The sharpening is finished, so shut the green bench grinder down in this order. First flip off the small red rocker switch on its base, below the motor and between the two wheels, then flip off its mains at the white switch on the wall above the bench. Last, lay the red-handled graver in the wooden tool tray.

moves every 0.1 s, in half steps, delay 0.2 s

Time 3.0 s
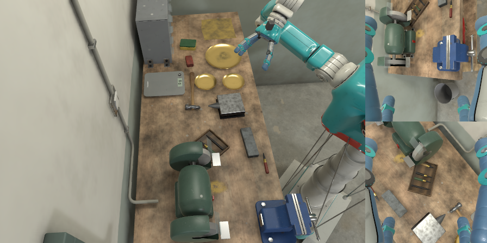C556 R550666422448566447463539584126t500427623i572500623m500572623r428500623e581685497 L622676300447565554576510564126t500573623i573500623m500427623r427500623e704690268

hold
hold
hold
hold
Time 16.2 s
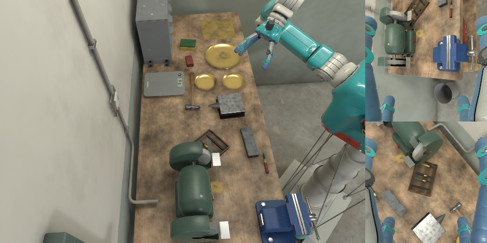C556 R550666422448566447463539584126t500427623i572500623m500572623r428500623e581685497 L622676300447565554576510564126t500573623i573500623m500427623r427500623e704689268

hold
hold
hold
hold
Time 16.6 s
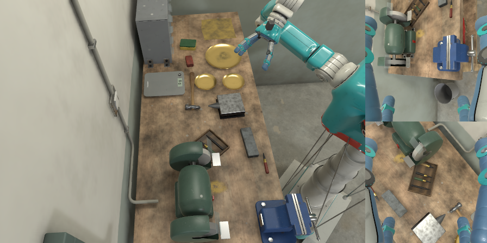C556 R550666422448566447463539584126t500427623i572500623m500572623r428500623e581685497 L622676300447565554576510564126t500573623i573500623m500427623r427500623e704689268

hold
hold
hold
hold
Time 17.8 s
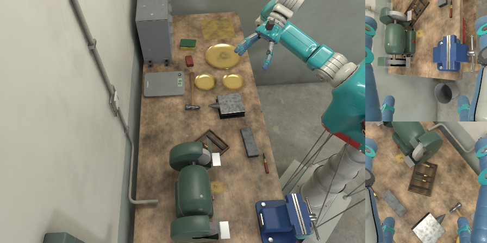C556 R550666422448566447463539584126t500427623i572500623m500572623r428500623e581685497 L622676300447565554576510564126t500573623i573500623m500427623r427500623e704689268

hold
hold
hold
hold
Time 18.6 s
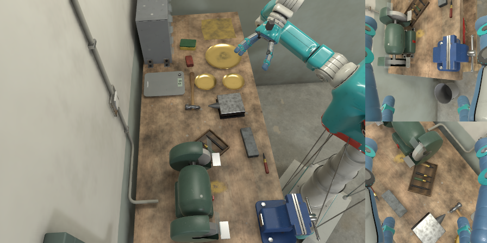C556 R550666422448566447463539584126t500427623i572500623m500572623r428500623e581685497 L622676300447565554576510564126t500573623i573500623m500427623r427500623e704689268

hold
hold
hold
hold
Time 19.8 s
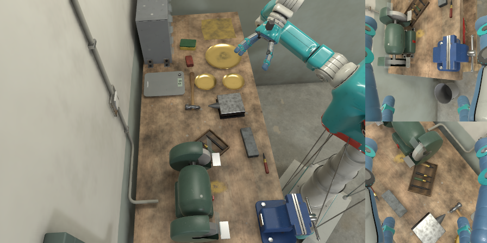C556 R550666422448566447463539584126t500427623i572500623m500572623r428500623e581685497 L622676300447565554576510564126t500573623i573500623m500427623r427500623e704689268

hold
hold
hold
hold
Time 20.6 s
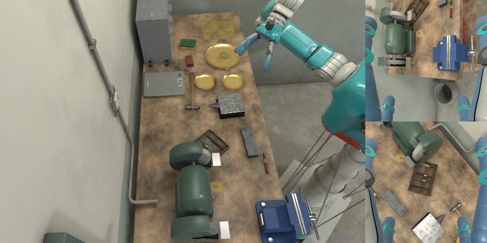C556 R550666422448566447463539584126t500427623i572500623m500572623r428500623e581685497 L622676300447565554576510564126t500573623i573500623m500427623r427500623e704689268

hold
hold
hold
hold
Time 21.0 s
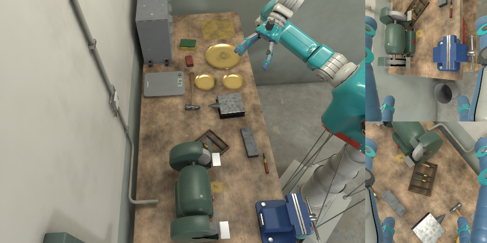C556 R550666422448566447463539584126t500427623i572500623m500572623r428500623e581685497 L622676300447565554576510564126t500573623i573500623m500427623r427500623e704689268

hold
hold
hold
hold
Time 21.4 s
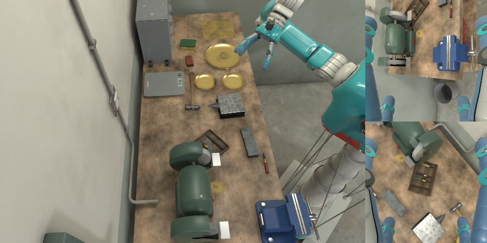C556 R550666422448566447463539584126t500427623i572500623m500572623r428500623e581685497 L622676300447565554576510564126t500573623i573500623m500427623r427500623e704689268

hold
hold
hold
hold
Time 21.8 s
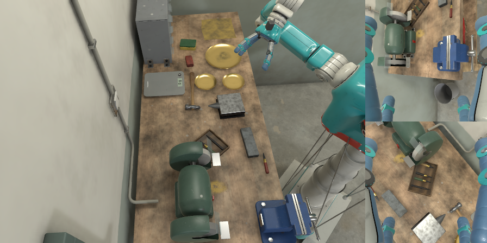C556 R550666422448566447463539584126t500427623i572500623m500572623r428500623e581685497 L622676300447565554576510564126t500573623i573500623m500427623r427500623e704689268

hold
hold
hold
hold
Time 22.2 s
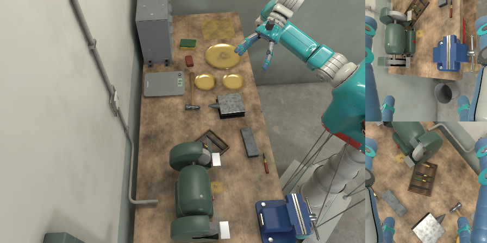C556 R550666422448566447463539584126t500427623i572500623m500572623r428500623e581685497 L622676300447565554576510564126t500573623i573500623m500427623r427500623e704689268

hold
hold
hold
hold
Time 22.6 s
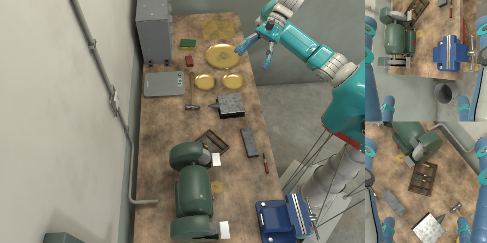C556 R550666422448566447463539584126t500427623i572500623m500572623r428500623e581685497 L622676300447565554576510564126t500573623i573500623m500427623r427500623e704689268

hold
hold
hold
hold
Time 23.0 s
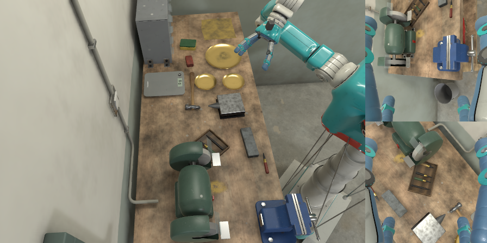C556 R550666422448566447463539584126t500427623i572500623m500572623r428500623e581685497 L622676300447565554576510564126t500573623i573500623m500427623r427500623e704689268

hold
hold
hold
hold
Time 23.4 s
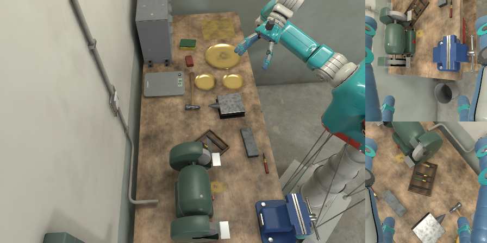C556 R550666422448566447463539584126t500427623i572500623m500572623r428500623e581685497 L622676300447565554576510564126t500573623i573500623m500427623r427500623e704689268

hold
hold
hold
hold
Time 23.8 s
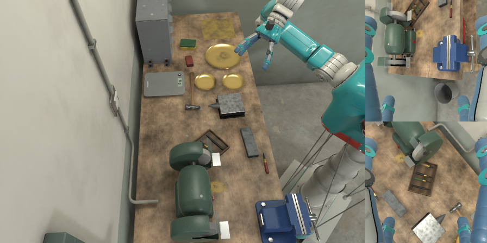C556 R550666422448566447463539584126t500427623i572500623m500572623r428500623e581685497 L622676300447565554576510564126t500573623i573500623m500427623r427500623e704689268

hold
hold
hold
hold
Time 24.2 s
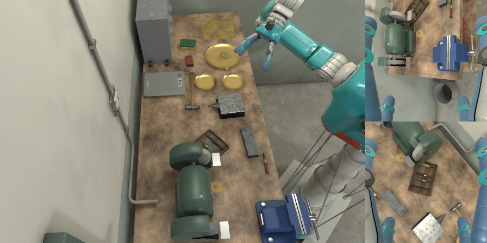C556 R550666422448566447463539584126t500427623i572500623m500572623r428500623e581685497 L622676300447565554576510564126t500573623i573500623m500427623r427500623e704689268

hold
hold
hold
hold
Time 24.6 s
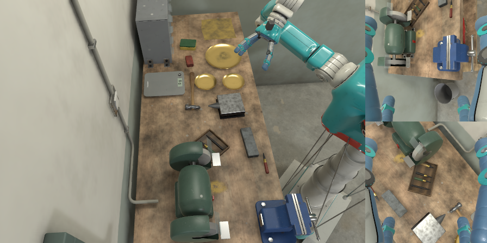C556 R550666422448566447463539584126t500427623i572500623m500572623r428500623e581685497 L622676300447565554576510564126t500573623i573500623m500427623r427500623e704689268

hold
hold
hold
hold
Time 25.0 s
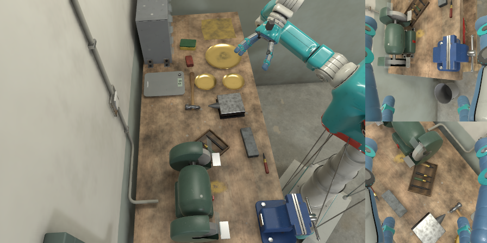C556 R550666422448566447463539584126t500427623i572500623m500572623r428500623e581685497 L622676300447565554576510564126t500573623i573500623m500427623r427500623e704689268

hold
hold
hold
hold
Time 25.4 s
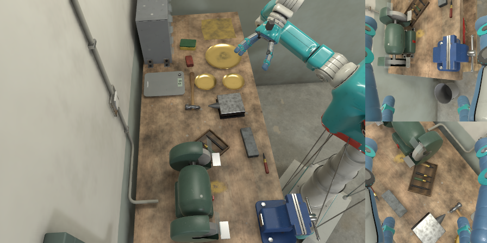C556 R550666422448566447463539584126t500427623i572500623m500572623r428500623e581685497 L622676300447565554576510564126t500573623i573500623m500427623r427500623e704689268

hold
hold
hold
hold
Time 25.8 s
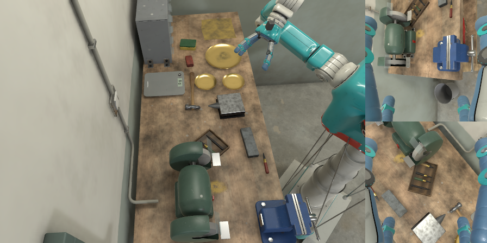C556 R550666422448566447463539584126t500427623i572500623m500572623r428500623e581685497 L622676300447565554576510564126t500573623i573500623m500427623r427500623e704689268

hold
Rt500506503i497500501m500497501r503500501
Rt500526508i483500506m500483506r517500506
Rt500554507i465500509m500465509r535500509
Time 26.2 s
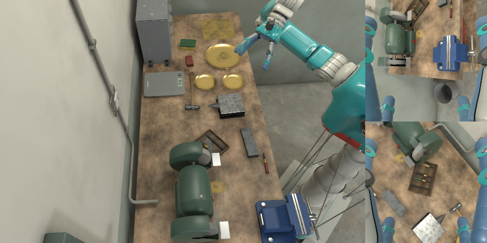C556 R550666422448566447463539584126t500427623i572500623m500572623r428500623e581685497 L622676300447565554576510564126t500573623i573500623m500427623r427500623e704689268

Rt500573494i455500506m500455506r545500506
Rt500570480i459500502m500459502r541500502
hold
Ri494500500m500494500r506500500
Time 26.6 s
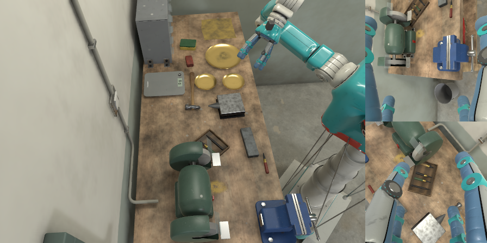C556 R550666422448566447463539584033t500491629i537500632m500537632r463500632e581685497 L622676300447565554576510564126t500573623i573500623m500427623r427500623e704689268

Rt500504497i497500499m500496499r503500499
Rt500499500i494500493m500491493r506500493
Rt500492504i493500477m500490477r507500477
Rt500485507i498500465m500494464r502500465
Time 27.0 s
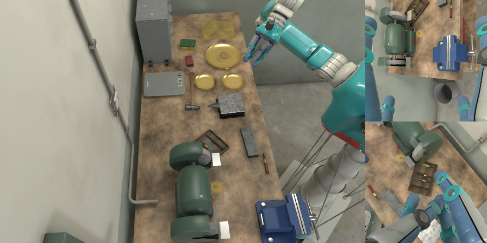C556 R550666422448566447463539584000t500518615i521500631m500524631r479500631e581685497 L622676300447565554576510564126t500573623i573500623m500427623r427500623e704689268

Rt500485508i505500470m500499465r495500470
Rt500487507i508500481m500496476r492500481
Rt500494502i503500492m500502489r497500492
Rt500496501i503500497m500502496r497500497
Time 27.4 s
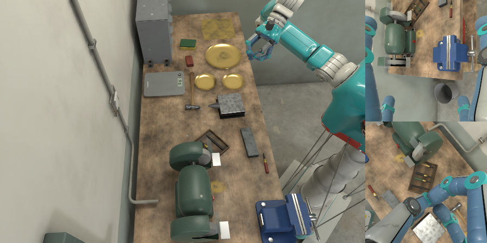C556 R550666422448566447463539584000t500507620i514500599m500517602r486500599e581685497 L622676300447565554576510564126t500573623i573500623m500427623r427500623e704689268

hold
hold
hold
hold
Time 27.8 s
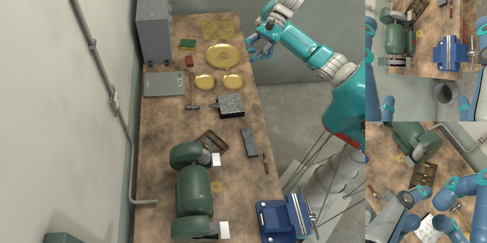C556 R550666422448566447463539584006t500500623i519500591m500519591r481500591e581685497 L622676300447565554576510564126t500573623i573500623m500427623r427500623e704689268

hold
hold
hold
hold
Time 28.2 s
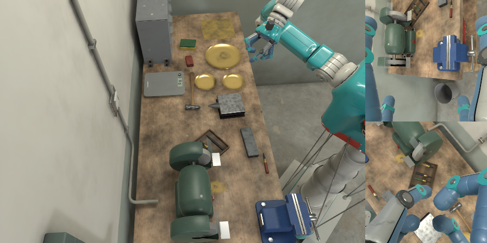C556 R550666422448566447463539584006t500500623i519500591m500520591r481500591e581685497 L622676300447565554576510564126t500573623i573500623m500427623r427500623e704689268

hold
hold
hold
hold
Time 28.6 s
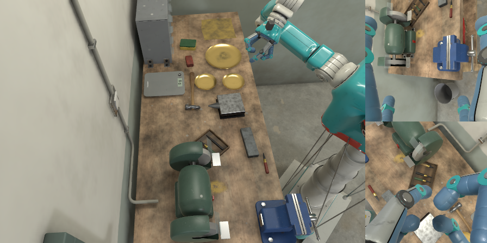C556 R550666422448566447463539584006t500500623i519500591m500520591r481500591e581685497 L622676300447565554576510564126t500573623i573500623m500427623r427500623e704689268

Re493506495
Re486510488
Re484514488
Re484510486
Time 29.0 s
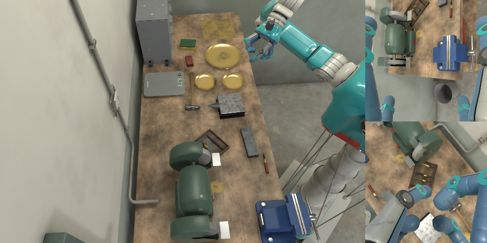C556 R550666422448567447463539584006t500500623i519500591m500520591r481500591e579686496 L622676300447565554576510564126t500573623i573500623m500427623r427500623e704689268

Re484510486
Re486508486
Re484512486
Re482510481
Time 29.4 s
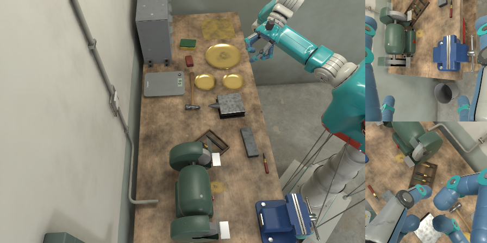C556 R550666422448566447463539584006t500500623i519500591m500520591r481500591e576688493 L622676300447565554576510564126t500573623i573500623m500427623r427500623e704689268

R500496500e481510479
Re480514481
R502498500e481512479
R501504496e488512488 L502498502
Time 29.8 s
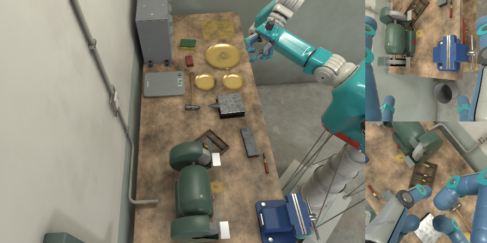C556 R549666422448566447463539584006t500500623i519500591m500520591r481500591e573690490 L622676300447565554576510564126t500573623i573500623m500427623r427500623e704689268

R497512490500496502500
R491528479502492502500
R484544467503490505500
R480560455505488507500
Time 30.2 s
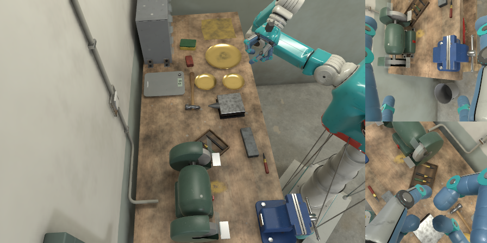C556 R549668420448566446461538584006t500500623i519500591m500520591r481500591e570694487 L622676300447565554576510564126t500573623i573500623m500427623r427500623e704689268

R478570444505486507500
R478574442507484507500
R478576442507484507500
R480578443509486507500
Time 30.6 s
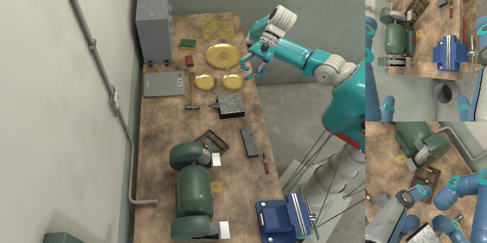C556 R545680411450566444453534582006t500500623i519500591m500520591r481500591e570700487 L622676300447565554576510564126t500573623i573500623m500427623r427500623e704689268

R480576441509486507500
R480574441511488508500
R482574441511488508500
R482574439513490508500
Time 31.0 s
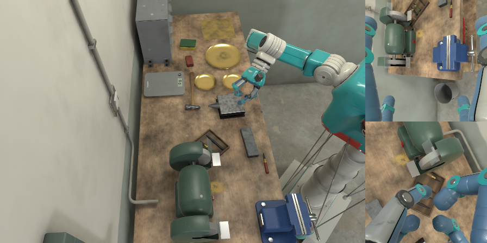C556 R540697397453568443443526578006t500500623i519500591m500520591r481500591e569703486 L622676300447565554576510564126t500573623i573500623m500427623r427500623e704689268

R482574439515492508500e473482462
R483572437517492508500e462518442
R483572433517492510500
R485572433519494511500
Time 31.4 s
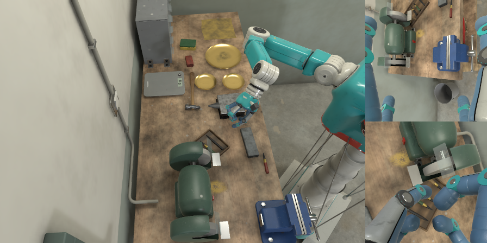C556 R536714384453571447436514575006t500500623i519500591m500520591r481500591e565698481 L622676300447565554576510564126t500573623i573500623m500427623r427500623e704689268

R489572432521496511500
R491570432522498513500
R491570432524498516500
R493572432526500518500
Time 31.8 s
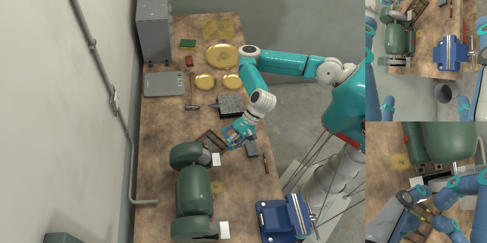C556 R532733367449575457432496573006t500500623i519500591m500520591r481500591e556712458 L622676300447565554576510564126t500573623i573500623m500427623r427500623e704689268

R493572434526502518500
R493572436525502520500
R495570439525502522500
R497560447523504520500
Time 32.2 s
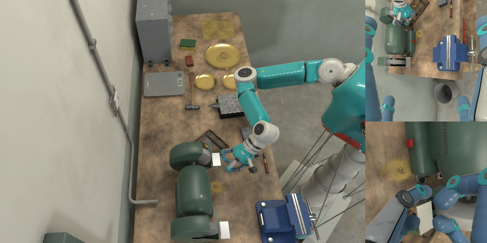C556 R529749353440575472434474571006t500500623i519500591m500520591r481500591e555721436 L622676300447565554576510564126t500573623i573500623m500427623r427500623e704689268

R498548457520504517500e510504427
R498534471514502514500e505490448
R498520484509500509500e503488468
R501508494503500505500
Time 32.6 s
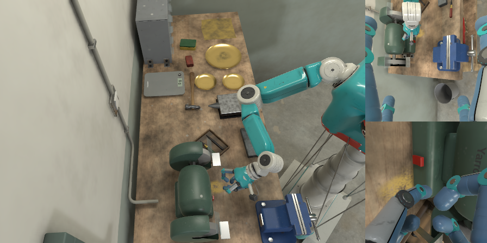C556 R528761342430570485440455566006t500500623i519500591m500520591r481500591e557724423 L622676300447565554576510564126t500573623i573500623m500427623r427500623e704689268

hold
hold
hold
hold
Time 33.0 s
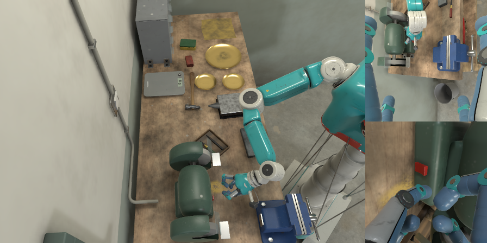C556 R528764340427567488443449565006t500500623i519500591m500520591r481500591e557722418 L622676300447565554576510564126t500573623i573500623m500427623r427500623e704689268

hold
R502496502
hold
R502496502
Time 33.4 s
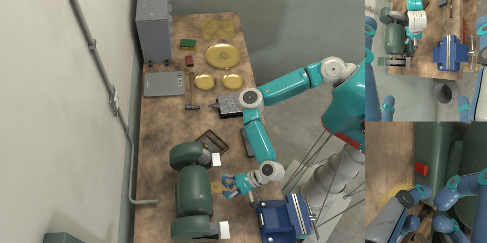C556 R528764340427567488443450565006t500500623i519500591m500520591r481500591e557722419 L622676300447565554576510564126t500573623i573500623m500427623r427500623e704689268

hold
hold
hold
hold
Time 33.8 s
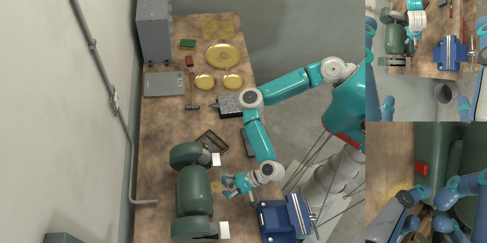C556 R528764340427567488443450565006t500500623i519500591m500520591r481500591e557722419 L622676300447565554576510564126t500573623i573500623m500427623r427500623e704689268

hold
hold
hold
hold
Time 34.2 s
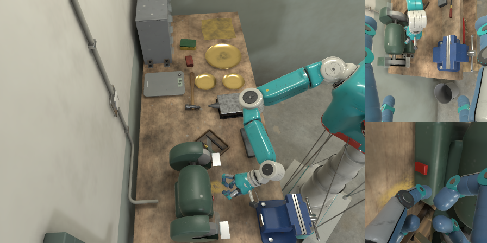C556 R528764340427567488443450565006t500500623i519500591m500520591r481500591e557722419 L622676300447565554576510564126t500573623i573500623m500427623r427500623e704689268

hold
hold
hold
hold
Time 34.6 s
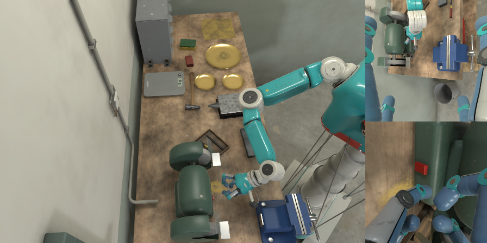C556 R528764340427567488443450565006t500500623i519500591m500520591r481500591e557722419 L622676300447565554576510564126t500573623i573500623m500427623r427500623e704689268

hold
hold
hold
hold
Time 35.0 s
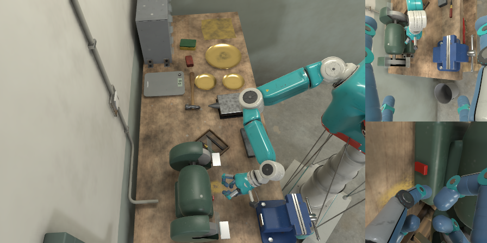C556 R528764340427567488443450565006t500500623i519500591m500520591r481500591e557722419 L622676300447565554576510564126t500573623i573500623m500427623r427500623e704689268

hold
hold
hold
hold
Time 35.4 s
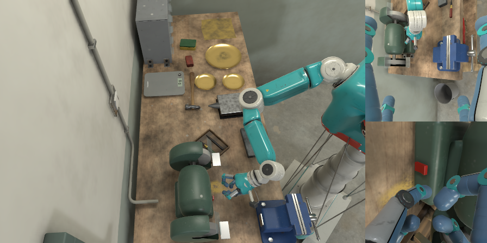C556 R528764340427567488443450565006t500500623i519500591m500520591r481500591e557722419 L622676300447565554576510564126t500573623i573500623m500427623r427500623e704689268

hold
hold
hold
hold
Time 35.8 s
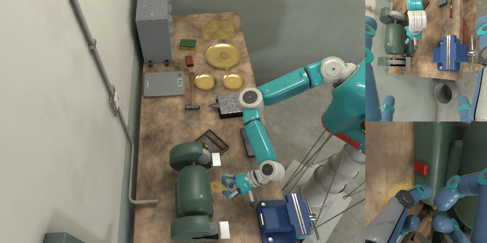C556 R528764340427567488443450565006t500500623i519500591m500520591r481500591e557722419 L622676300447565554576510564126t500573623i573500623m500427623r427500623e704689268

hold
hold
hold
hold
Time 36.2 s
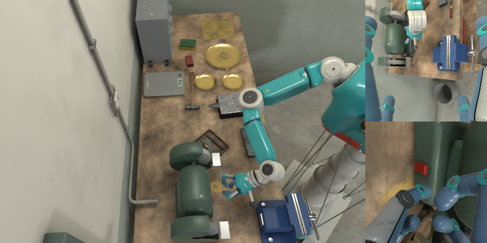C556 R528764340427567488443450565006t500500623i519500591m500520591r481500591e557722419 L622676300447565554576510564126t500573623i573500623m500427623r427500623e704689268

hold
hold
hold
hold
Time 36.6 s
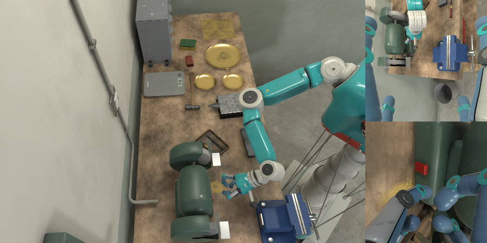C556 R528764340427567488443450565006t500500623i519500591m500520591r481500591e557722419 L622676300447565554576510564126t500573623i573500623m500427623r427500623e704689268

hold
hold
hold
hold
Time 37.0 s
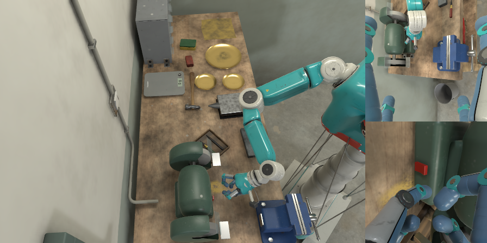C556 R528764340427567488443450565006t500500623i519500591m500520591r481500591e557722419 L622676300447565554576510564126t500573623i573500623m500427623r427500623e704689268

hold
hold
hold
hold
